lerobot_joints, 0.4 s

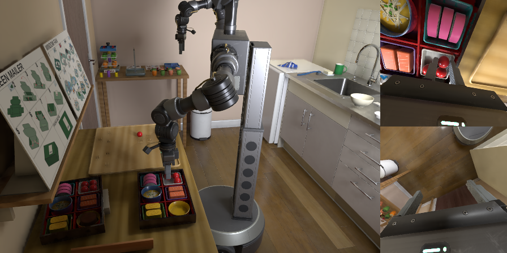R joints -8 127 11 122 -69 31 135, 364 -483 348, 0 0 -100, 0 100 0, 110. L joints 96 93 -124 113 -63 -11 -55, 274 572 45, 0 0 -100, 30 -96 0, 28. Torso joints 819. Base. Camera 79 1567 753, 9 -90 -43, -99 -11 2
{"right_j1.pos": -8.5, "right_j2.pos": 126.9, "right_j3.pos": 11.4, "right_j4.pos": 122.5, "right_j5.pos": -68.9, "right_j6.pos": 30.5, "right_j7.pos": 134.9, "right_grip.pos": 100, "left_j1.pos": 95.5, "left_j2.pos": 93.0, "left_j3.pos": -124.1, "left_j4.pos": 113.2, "left_j5.pos": -63.5, "left_j6.pos": -11.3, "left_j7.pos": -55.0, "left_grip.pos": 25, "t1.pos": 818.8, "forward.pos": 0.0, "left.pos": 0.0, "turn_left.pos": 0.0}

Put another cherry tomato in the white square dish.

{"right_j1.pos": -8.5, "right_j2.pos": 126.9, "right_j3.pos": 11.4, "right_j4.pos": 122.5, "right_j5.pos": -68.9, "right_j6.pos": 30.5, "right_j7.pos": 134.9, "right_grip.pos": 100, "left_j1.pos": 95.2, "left_j2.pos": 92.8, "left_j3.pos": -124.4, "left_j4.pos": 113.0, "left_j5.pos": -62.9, "left_j6.pos": -11.3, "left_j7.pos": -55.1, "left_grip.pos": 29, "t1.pos": 818.8, "forward.pos": 0.0, "left.pos": 0.0, "turn_left.pos": 0.0}
